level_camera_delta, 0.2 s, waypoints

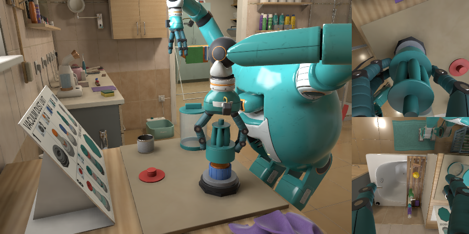R 1 81 1240, 0 100 0, 40 0 -92, 126, tips 0 -75 146, 12 74 147, -12 74 147. L 109 283 655, -1 100 0, -100 -1 6, 68, tips 0 44 145, 12 -41 147, -12 -41 147. Base. Camera 417, -1 30 95, 100 3 0

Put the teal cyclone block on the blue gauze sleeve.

R500500500 L500501500500500500485t500481497i500516498m500516498 B500500500
